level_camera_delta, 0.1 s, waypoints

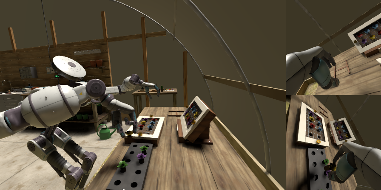R -86 284 602, 18 94 -28, 84 0 54, 23, tips 21 29 153, 22 89 154, 9 54 86. L 96 247 1265, 34 94 -2, -94 34 4, 50, tips 21 -23 154, 33 -93 154, 9 -93 154. Base. Camera 445, -1 18 98, 100 6 0

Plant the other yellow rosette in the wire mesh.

R534497573499500500486t500503499i500498500m500500501 L500500500500501500501t500500500i500500500m500499500 B500500500
